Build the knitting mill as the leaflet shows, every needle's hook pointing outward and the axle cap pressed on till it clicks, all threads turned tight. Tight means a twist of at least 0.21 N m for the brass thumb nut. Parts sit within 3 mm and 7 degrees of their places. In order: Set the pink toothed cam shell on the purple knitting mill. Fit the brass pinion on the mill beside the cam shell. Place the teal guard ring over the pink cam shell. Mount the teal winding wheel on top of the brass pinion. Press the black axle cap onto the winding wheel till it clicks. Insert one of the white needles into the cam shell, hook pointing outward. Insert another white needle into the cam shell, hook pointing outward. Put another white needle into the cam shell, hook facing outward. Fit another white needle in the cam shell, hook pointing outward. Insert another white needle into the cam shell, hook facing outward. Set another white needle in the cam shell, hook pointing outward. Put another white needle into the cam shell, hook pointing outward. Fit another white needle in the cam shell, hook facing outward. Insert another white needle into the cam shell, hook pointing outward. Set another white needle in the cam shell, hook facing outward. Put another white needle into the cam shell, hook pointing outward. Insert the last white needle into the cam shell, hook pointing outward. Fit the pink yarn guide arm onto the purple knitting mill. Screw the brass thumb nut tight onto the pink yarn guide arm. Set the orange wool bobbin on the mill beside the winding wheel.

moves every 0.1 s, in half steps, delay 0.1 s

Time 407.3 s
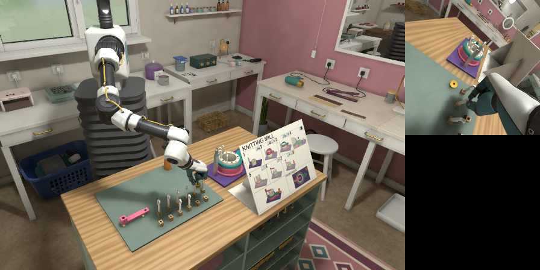C530 R496695479501600499578500562000t515538625i516555627m506544574r490540566l479539560e413620493

Rt501509497i502490496m500500497r500500497l501500497
Rt501511496i501494497
Rt502510497i501496498m500500497r500500497l501501497
Ri501496498m500500497r500500497l501500497
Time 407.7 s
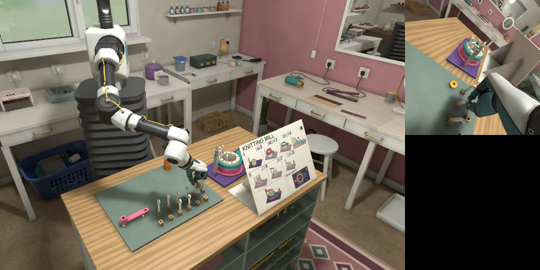C530 R496695479501600499578500562000t515536625i517551625m506544572r490540563l479539557e413620493

Ri501496498m500500497r500500497l500500498
Ri500496498m500500497r500500497l500500498
hold
R507500496t501511497m500500497r500501497l500501498
R509482497
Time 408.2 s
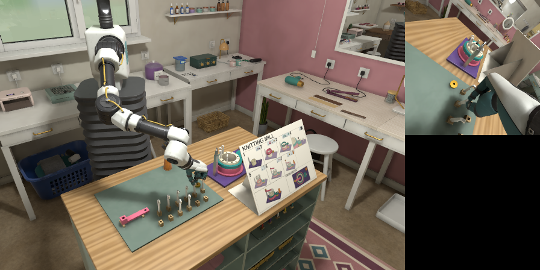C530 R496695479501600499578500562000t515536625i517551625m506544567r491540560l479539554e413620493

R512458498m500500497l500501498
R519432506500504500500m500500497r499501499
R532416519502508499500
R547416535502512499500
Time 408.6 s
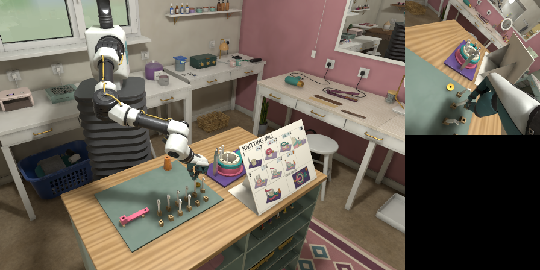C530 R497686480501600499579500561000t515536625i517551625m506544564r490541557l479541552e412611489

R561424545502516499500i501497498m500501499r500501499l500501499
R570436551504518499500
R575444553503520497500
R580452556501522497500
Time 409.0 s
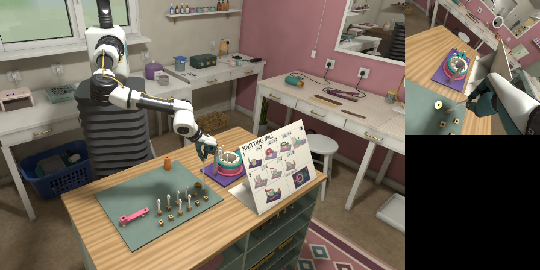C530 R507668490501600500585499552000t515536625i517551625m506545562r490542556l478541551e413598486

R580460556501522497500
R583470561501524497500
R585480565499526496500
R583504565499526496500
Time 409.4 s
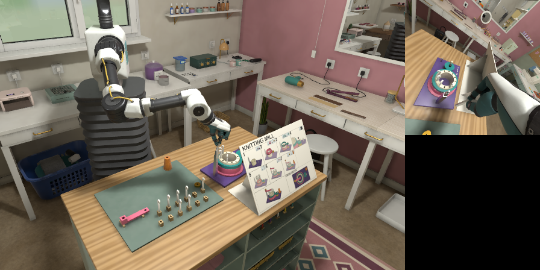C530 R523658503503600501593497537000t514536625i517551625m506545562r490542556l478542551e423622497

R575528561499524498500
R558550546499518498500t503511496i500497498r500501500
R539566529499512498500
R521568512
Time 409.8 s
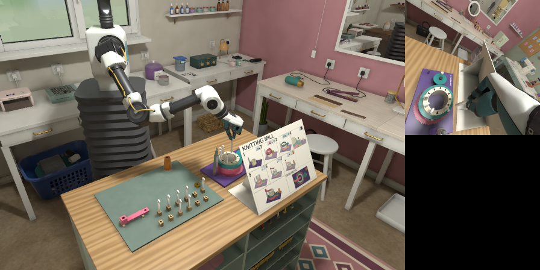C530 R539664518505600501598495520000t515536625i517551625m506545562r490542556l478542551e439640521

R509560503
R504548499
R504534499500502500500
R503520497
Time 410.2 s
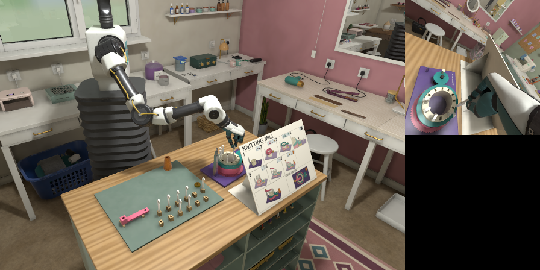C530 R541674519505600501598494519000t515536624i517551625m506545562r490543556l478542551e439642524

hold
hold
hold
hold
hold
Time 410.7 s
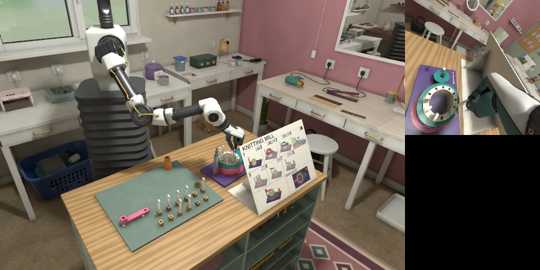C530 R540676519505600501598494518000t515536624i517551625m506545562r490543556l478542551e439643525

R502502499
hold
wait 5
R504502499500502500500
R504502499500506500500
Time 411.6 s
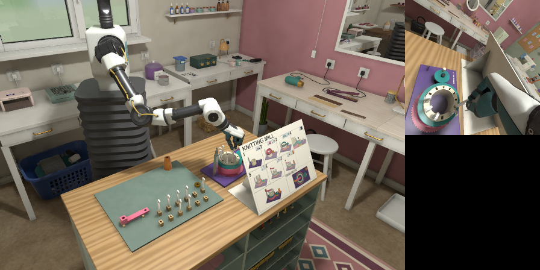C530 R540676519505600501598495518000t515536624i517551625m506545562r490543556l478542551e438643525

R502502499500506500500
R502502499500506500500
hold
hold
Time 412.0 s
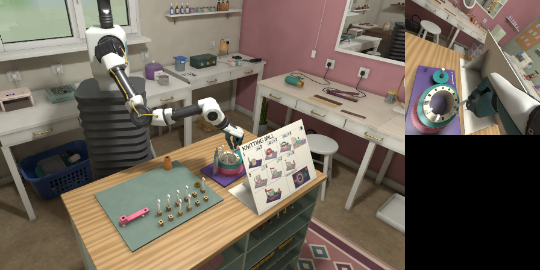C530 R540676519506600500599494513000t515536624i517551625m506545562r490543556l478542551e438644525

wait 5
R501504497
R501506497
R503508497
R504510499500498500500
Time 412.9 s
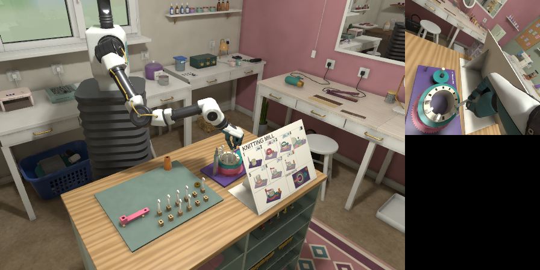C530 R540676519506600500599494513000t515536624i517551625m506545562r490543556l478542551e437644525

R504510499
R503510497
R503510497
R504510499
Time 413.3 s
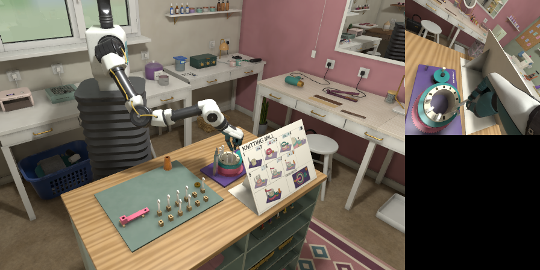C530 R540678519506600500599494514000t515536624i517551625m506545562r490543556l478542551e437644526

R504512499
R503512497
R503514497
R503514497
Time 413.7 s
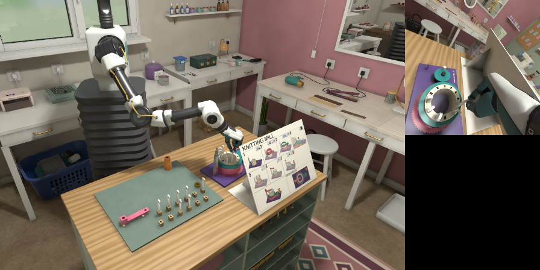C530 R540680519506600500599494514000t515536624i517551625m506545562r490543556l478542551e437645526

R504512499
R504512499499500498500
R503514497
R503514497
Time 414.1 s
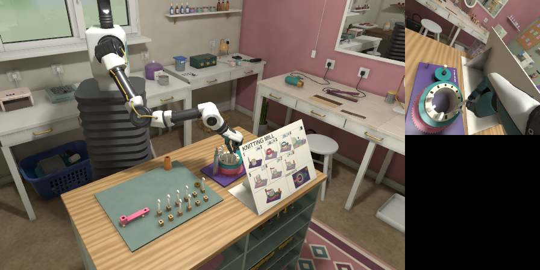C530 R540682519507600500599493514000t515537624i517552626m506545562r490543556l478542551e436646527

R504512499
R504512499
R504514499
R504514499
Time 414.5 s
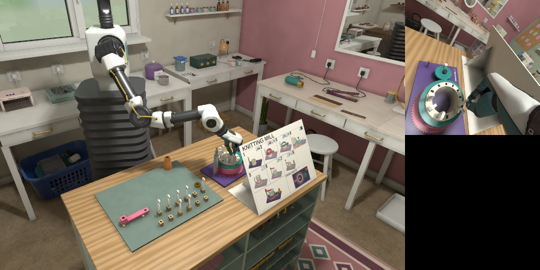C530 R540685519507600500599493514000t515537624i517552626m506545562r490543556l478542551e436646528

R503514497
R503510497
hold
hold
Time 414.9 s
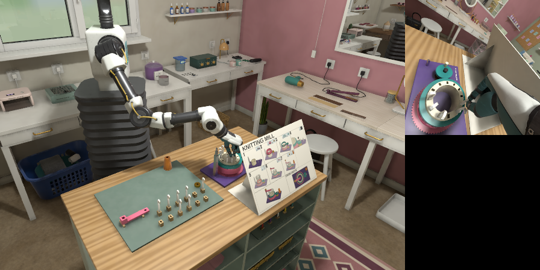C530 R540686519507600500599493514000t515537624i517552626m506545562r490543556l478542551e436647528

Rt501505499i500498500
Rt499500500i500501500
Rt500498500i500502500
Rt500495500i499503501
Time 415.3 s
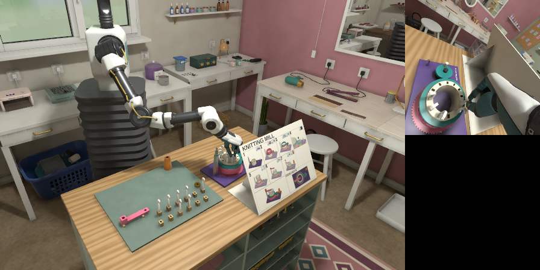C530 R540686519507600500599493514000t515536624i516554626m506545562r490543556l478542551e436647528

R503504497t501491500i499511501m500500502r500499502l500499501
Rt500493500i499509500m500499507r500498504l501498505
Rt500499500i499505499m500499505r500499503l500499504
Rm500499507r500499506l501498504
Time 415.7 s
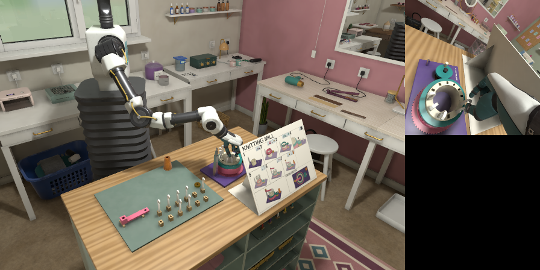C530 R540687519507600500599493514007t515531624i515562626m506544568r490541560l478540554e436647528

R504490499i500499500m500500505r500499505l500499504
R504470499i500499500m500500505r500499505
R491456486501496502500t500501500r500500502l500501503
R471456463501486502500r500500501l501500502
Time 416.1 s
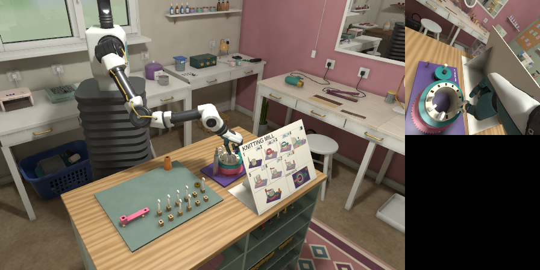C530 R539680519506600500599494515006t515531624i515562626m506544573r490540565l478539558e435645525

R449474443499476504500r500500501
R436496433499470504500
R430512429501468504500
R431520426501466504500
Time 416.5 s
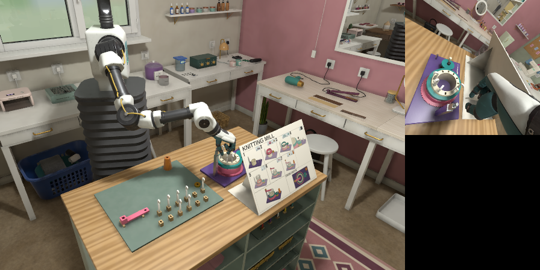C530 R527678507504600500595496532005t515532624i515561626m506544574r490540566l479539560e427638511

R434524427499466504500
R437530430499468504500
R445534436499472504500
R454538446499478504500
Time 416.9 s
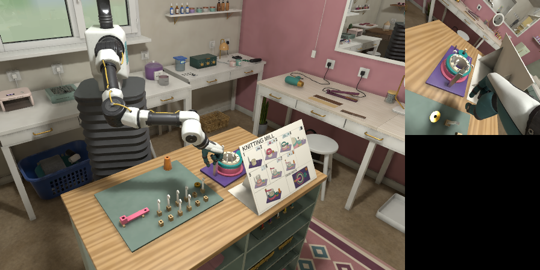C530 R512683493502600500584499554005t515532624i515561626m506544574r490540566l479539560e418625497

R468542460499484504500
R485546475
R500542487500498500500
R504536494
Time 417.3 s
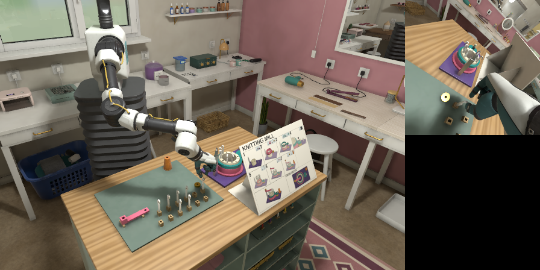C530 R505692486500600500579500562005t515532624i515561626m506544574r490540566l479539560e418626497

R505522496
R504512494
R504506494
hold
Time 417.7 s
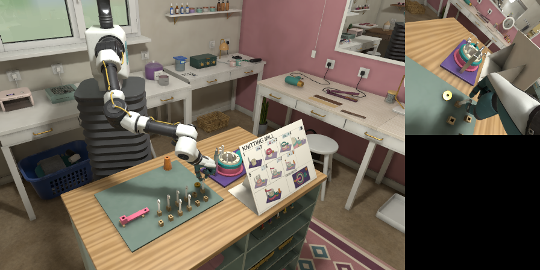C530 R505695486500600500579500562005t515532624i515561626m506544574r490540566l479539560e419627498

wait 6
R506504494
hold
hold
hold
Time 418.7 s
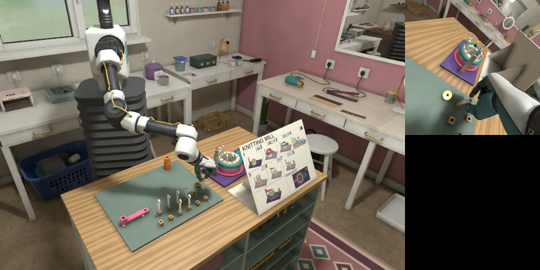C530 R505695486500600500579500562005t515532624i515561626m506544574r490540566l479539560e419628499

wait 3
Rt500504500i501493500
hold
Rt500504500i501492499
Rt500504500i501494499
Rt500504500
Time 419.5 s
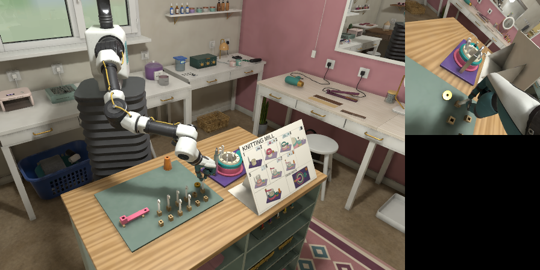C530 R505695486500600500579500562000t515536624i516555626m506544574r490540566l479539560e419628499

Rt501503499i501496499
Rt501507497i501492497m500500497r500500497l500500498
Rt501508497i501491497
Rt500510497i501491497m500500497r500500497l501500497
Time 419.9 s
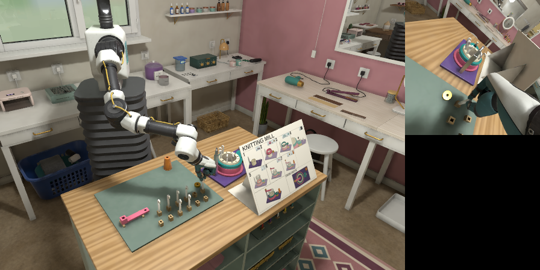C530 R505695486500600500579500562000t515536624i517553626m506544573r490540565l479539559e419628499

Rt501509497m500500497r500500497l501501497
Rm500500497r500500497
Rm500500497r500500497l500500498
Rm500500497r500500497l500500498
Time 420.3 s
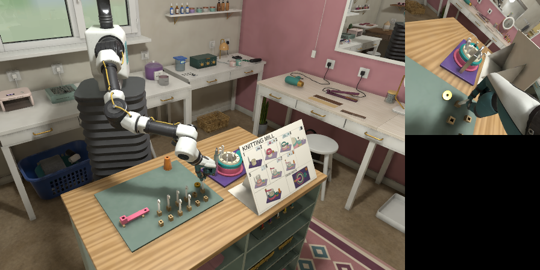C530 R505695486500600500579500562000t515537624i516553626m506544568r491540561l479540555e419628499

R505490496
R504468494m500500497r500501497l500501498
R516446505
R537432523502498499500
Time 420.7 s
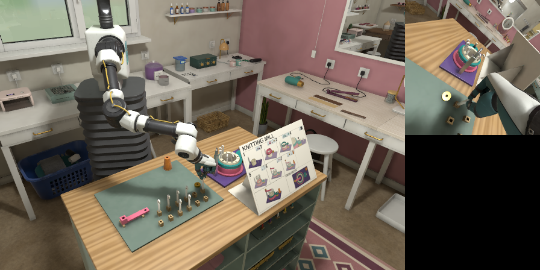C530 R505692486500600499579500562000t515537624i516552626m506544565r491540558l479540553e418625497

R556430540m500501498r499501499l500501499
R568434551501500497500
R571442556501500497500
R574444558503498497500t501508498r500502499l500501499
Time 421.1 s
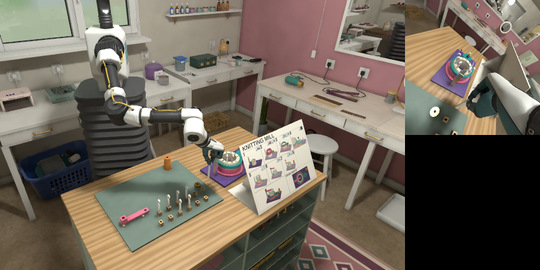C530 R516675496501600500578499562000t515537624i516553626m507545563r490541557l478541552e425626500

R577450559
R578456558501500497500
R580466562503500497500
R581476566
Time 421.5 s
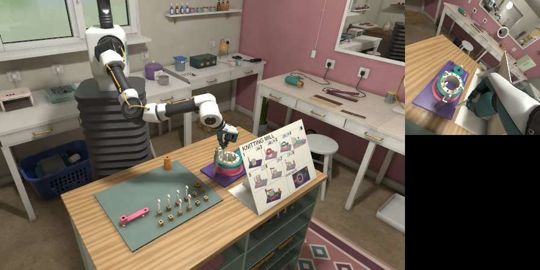C530 R530665508503600502578496563000t515537624i516552626m507545563r490543556l478542551e437629509

R571502556501498497500
R551534538
R532554521
R515558506499502498500
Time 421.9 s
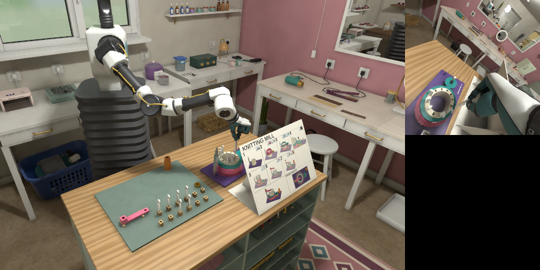C530 R544667521504600504577494564000t515537624i516552626m507545563r490543556l478542551e453630526

R508550497
R505538496
R506524498
R504512499
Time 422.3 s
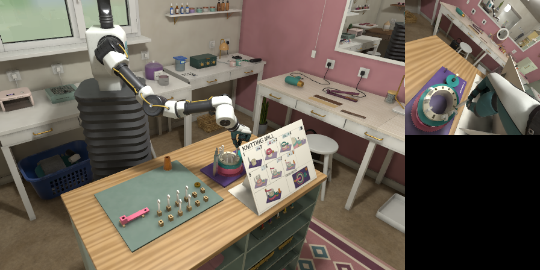C530 R545675522505600504577494563000t515537624i516552626m507545563r490543556l478542551e453632527

hold
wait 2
R505504496
hold
hold
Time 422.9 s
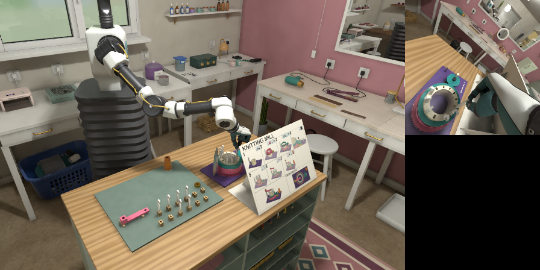C530 R545676522505600503577494563000t515537624i516552626m507545563r490543556l478542551e452632528

hold
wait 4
R506502500500502500500
R506504504500506500500
hold
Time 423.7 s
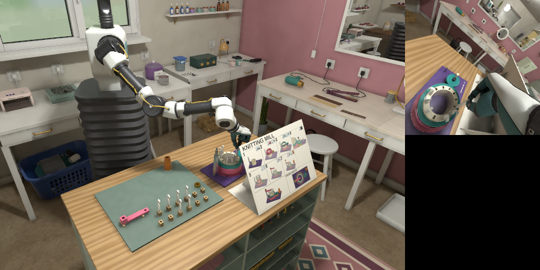C530 R545676523506600503578494562000t515537624i516552626m507545563r490543556l478542551e452633528

hold
R505502496
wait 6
R505504496
R505506496
R506508498
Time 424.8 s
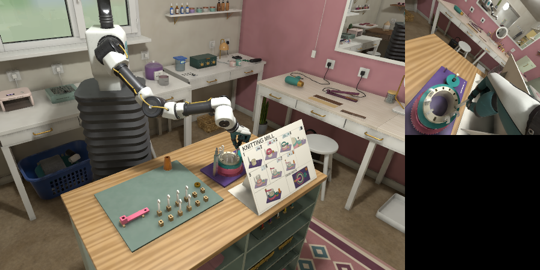C530 R545676523506600503579494561000t515537624i516552626m507545563r490543556l478542551e451634528

R506510498
R505510496
R505510496
R505510496502500499500
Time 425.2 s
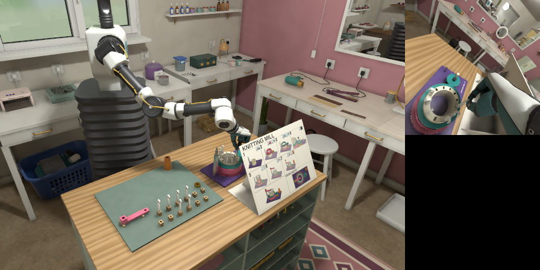C530 R545678523506600503579494561000t515537624i516552626m507545563r490543556l478542551e452634528

R505512496
R504512494502500499500t502509498
R504514494504500499500
R504514494
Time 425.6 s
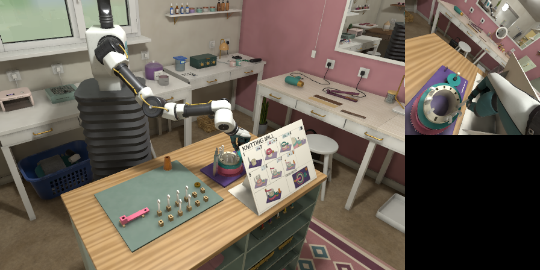C530 R545680523506600505579492561000t515537624i516553626m507545563r490543556l478542551e452634528

R503514495502500499500
R503514495
R504514494502500499500
R507514496
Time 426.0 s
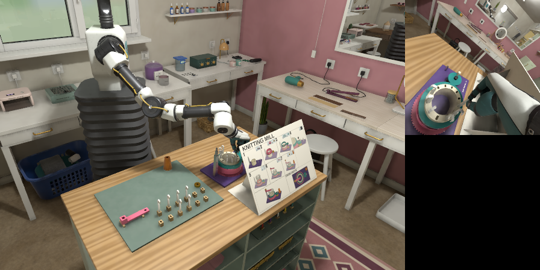C530 R545682522507600506579491561000t515537625i516553626m507545563r490543556l478542551e451634528

R506512498
R505514496
R505514496
R505514496
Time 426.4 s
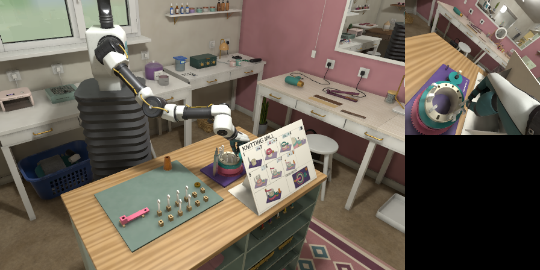C530 R545685522507600507579490561000t515537625i516553626m507545563r490543556l478542551e452634528

R505514496
R505514496
R508510497
hold
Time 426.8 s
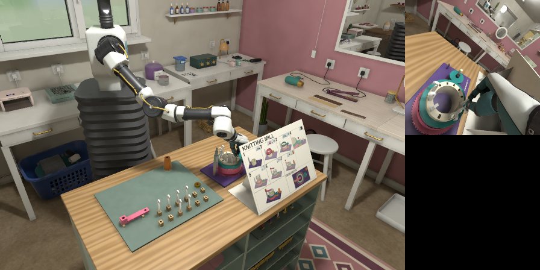C530 R545686522507600507579490561000t515537625i516553626m507545563r490543556l478542551e452634529

R505506496
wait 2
Rt501504499i501495499
Rt500499500i500499500
Rt500498500i500502500
Rt500496500i499504500
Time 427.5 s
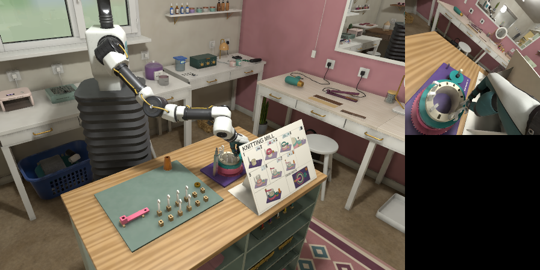C530 R545687522507600506579490561000t515537625i516554626m507545562r490543556l478542551e452634529

Rt500494499i498512500m500499503r500499502l500499501
Rt500494500i498515500m500499507r500497503l501497503
Rt500497500i499508499m500497505r500499505l500499504
Ri500500499m500500505r500499504l500499503
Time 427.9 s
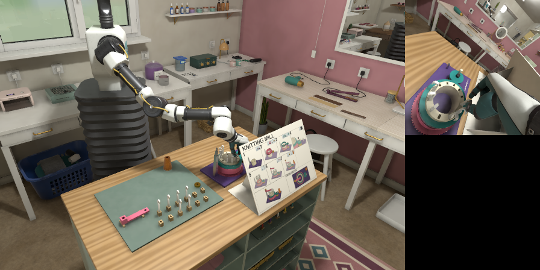C530 R545687522507600507579490561007t515532624i515564626m507544567r490541558l478540553e452634529

R505490496m500500505l500501504
R505468496r500500502l501499504
R497456486500510500500t501500500i500498500r500500502l501499504
R484462472501530502500t500501500i500499500m500500502r500500502
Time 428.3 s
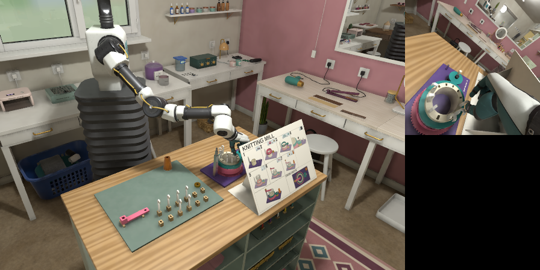C530 R545683522507600506579490561007t515531624i515562626m507543572r490541562l478540557e451634528

R473476463501544502500r500500502
R467488458499552503500t500501500r500500502
R465498457501556502500r500500502
R465502457501558502500
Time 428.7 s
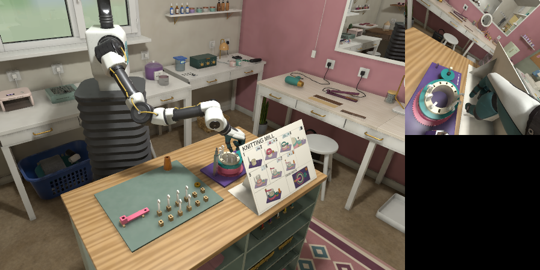C530 R539677515507600503593492536006t515532624i515562626m507543574r490541564l479539560e438639520

R466504454501556502500
R466504454501556502500
R466506454501556504500
R466506454499558504500
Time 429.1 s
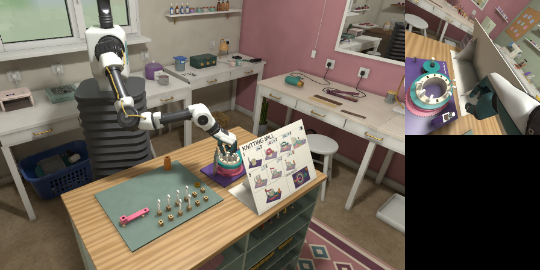C530 R529677505507600500599493489005t515532624i515562626m507543574r490541566l479539560e423642512

R466506454499558503500
R464508455501556502500
R463508453501558502500
R466508454501556504500
